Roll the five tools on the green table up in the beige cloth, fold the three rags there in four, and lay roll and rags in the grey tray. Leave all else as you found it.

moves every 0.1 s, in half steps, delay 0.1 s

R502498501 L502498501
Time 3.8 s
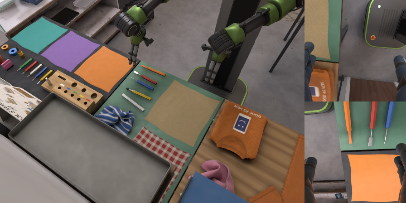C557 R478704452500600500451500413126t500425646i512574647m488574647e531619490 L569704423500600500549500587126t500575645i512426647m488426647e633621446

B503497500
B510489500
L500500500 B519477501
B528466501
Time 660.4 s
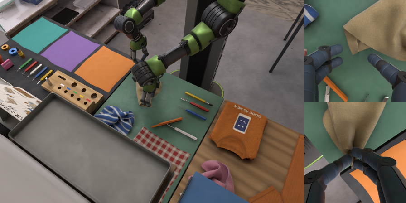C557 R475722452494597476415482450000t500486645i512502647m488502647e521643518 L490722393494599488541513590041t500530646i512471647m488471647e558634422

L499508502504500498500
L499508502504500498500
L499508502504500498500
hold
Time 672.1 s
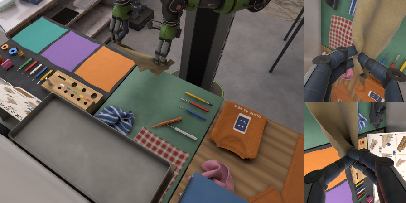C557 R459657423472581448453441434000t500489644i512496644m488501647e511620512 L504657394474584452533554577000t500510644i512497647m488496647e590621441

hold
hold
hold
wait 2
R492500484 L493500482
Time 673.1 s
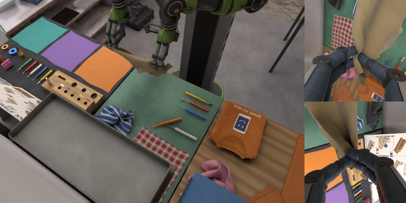C557 R455657416472581448453441434000t500489644i512496644m488501647e506621505 L500657386474584452533554577000t500510644i512497647m488496647e584620437

R471500448 L471500445
R473498449 L473500447
R476498452 L473498449
R484498468 L482500464
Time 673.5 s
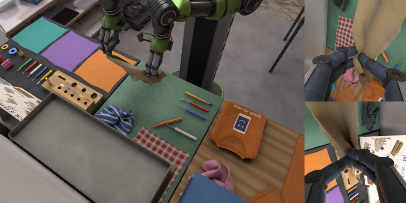C557 R450658407472581448453441434000t500489644i512496644m488501647e501621496 L495658376474584452533554577000t500510644i512497647m488496647e577618432

R492500484
hold
hold
R503496502
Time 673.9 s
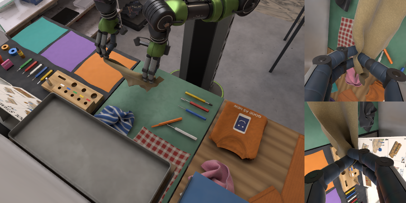C557 R448658405472581448453441434000t500489644i512496644m488501647e500621494 L493658374474584452533554577000t500510644i512497647m488496647e575617431

hold
hold
hold
hold
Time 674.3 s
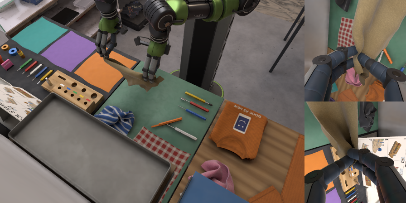C557 R449658405472581448453441434000t500489644i512496644m488501647e500621494 L493658374474584452533554577000t500510644i512497647m488496647e575617431

R503498502
hold
hold
hold
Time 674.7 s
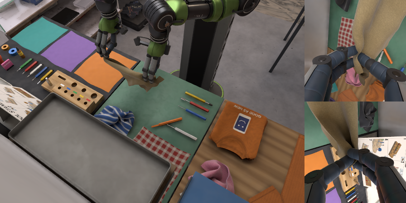C557 R449658405472581448453441434000t500489644i512496644m488501647e500621494 L493658374474584452533554577000t500510644i512497647m488496647e575617431

L502498501
hold
R502502501 L502502501
R502514501e500514497 L502514501e500514500
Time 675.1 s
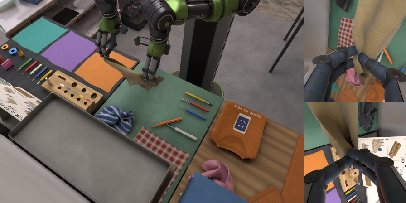C557 R449658405472581448453441434000t500489644i512496644m488501647e500621494 L493658374474584452533554577000t500510644i512497647m488496647e575617431

R502530501e500532497 L503530502e500532500
R503548502e498548499 L503548502e500548500
R502560501e500554500 L502560501e500554500
R503562500e500554500 L502562501e500554500
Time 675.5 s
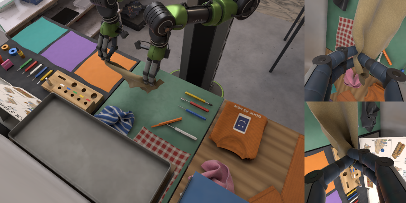C557 R449665405472581448453441434000t500489644i512496644m488501647e500628495 L493665374474584452533554577000t500510644i512497647m488496647e575624431

R502560501e500552500 L502560501e500552500
R502552501e498550499 L502552501e500550500
R503548502e498550499 L502550501e498550499
R502546501e500552497 L502546501e498550499
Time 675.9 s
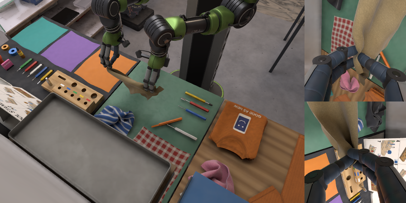C557 R449675405472581448453441434000t500489644i512496644m488501647e500637495 L493675374474584452533554577000t500510644i512497647m488496647e575633431

R502548501e500552497 L502550501e498552499
R502544501e498552496 L503544500e498552499
R502534501e498548496 L503534500e498548499
hold
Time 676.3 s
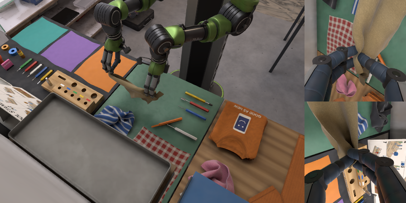C557 R449683405472581448453441434000t500489644i512496644m488501647e500646495 L493683374474584452533554577000t500510644i512497647m488496647e575642431

hold
hold
hold
hold
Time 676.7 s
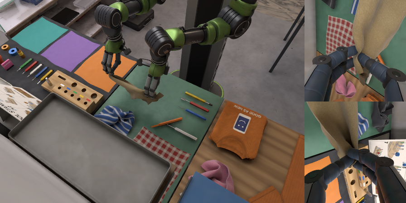C557 R449684405472581448453441434000t500489644i512496644m488501647e500647494 L493684374474584452533555577000t500510644i512497647m488496647e575643431

hold
hold
R509514512503500500500 L508514513504500498500
R516530522507500498500 L513530522505500496500
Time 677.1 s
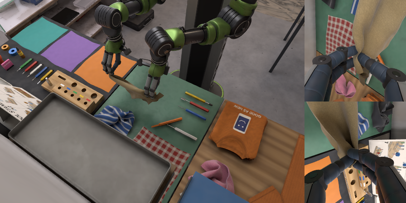C557 R449684405472581448453441434000t500489644i512496644m488501647e500647495 L493684374474584452533554577000t500510644i512497647m488496647e575643431

R523542533510500497500 L519544532508500496500
R523544535511500496500 L520544533508502496500
R524544538509500494500 L521544536509502494500
R524544538509500494500 L521544536509500494500
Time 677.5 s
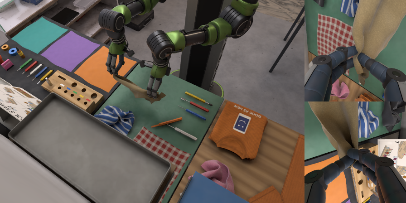C557 R453692411474584453451447431000t500489644i512496644m488501647e502647498 L497692380476587457535549580000t500510644i512497647m488496647e578644433

R524544538509500494500 L521544536509500494500
R524542538511500496500 L522544537511500496500
R525542539511500496500 L522542537511500496500
R527542541511500496500 L524542538511500496500
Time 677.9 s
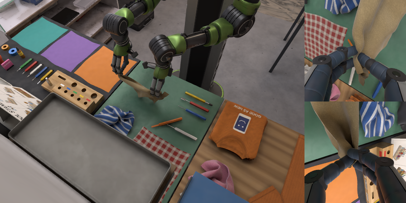C557 R457700417477588458450452428000t500489644i512496644m488501647e504647502 L500700386479590462536543583000t500510644i512497647m488496647e581645435

R526542542509502494500 L523542540509500494500
R526542545509502494500 L524544541509502494500
R526542545509502494500 L526544542509500494500
R528544546509500494500 L526544542511500496500
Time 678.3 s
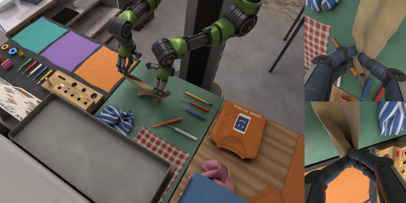C557 R461708425479591464448458426000t500489644i512496644m488501647e507647507 L504708393482593467538537585000t500510644i512497647m488496647e584646437

R528542546509500494500 L526542545511500496500
R529542547510502493500 L526540545511500496500
R528538549510502493500 L526538545509500494500
R528534549509502494500 L526536545509500494500
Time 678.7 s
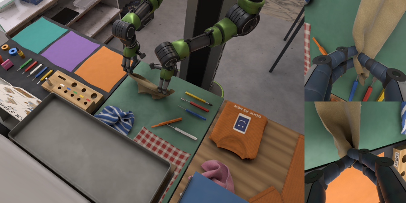C557 R465714432482593468446464424000t500489644i512496644m488501647e509647510 L508714400484595472539532587000t500510644i512497647m488496647e586646438

R528532549509502494500 L526532545509500494500
R528530549508502496500 L526528545508500496500
R528526549506504495500 L526526545508500496500
R528524549506504495500 L526524542508500496500
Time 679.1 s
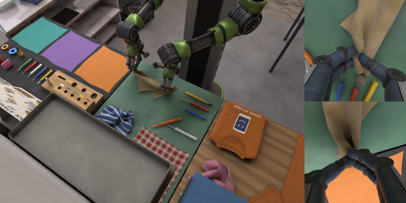C557 R470721441485595474444470423000t500489644i512496644m488501647e512645515 L512720409487597478540525588000t500510644i512497647m488496647e590647441

R528520549506504495500 L526522542508500496500
R526518545505504496500 L524520541507500498500
R519512532504502498500 L517512530504500498500
L511506516
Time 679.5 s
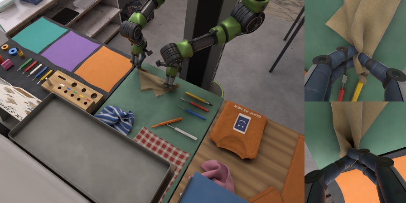C557 R474724448487596477441474423000t500489644i512496644m488501647e514644519 L516724415489598481540521589000t500510644i512497647m488496647e592647442

R504500505
hold
hold
hold
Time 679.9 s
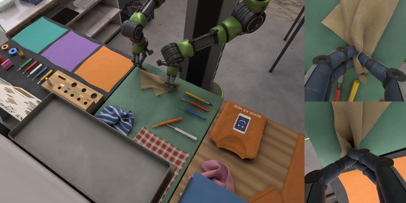C557 R475724449487597478441475423000t500489644i512496644m488501647e515644520 L517724416490598482540521589000t500510644i512497647m488496647e593647443

R498508496504500498500 L497506500504500498500
R492516491508500496500 L494514498508500496500
R488522486512500494500 L491520496512500494500
R486520485513500492500 L489522494512500494500
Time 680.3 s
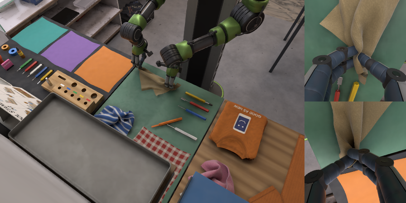C557 R474726448489598482441479422000t500489644i512496644m488501647e513645516 L516726416491599486541517590000t500510644i512497647m488496647e590647441

R491514488 L492514497509500494500
hold
hold
hold
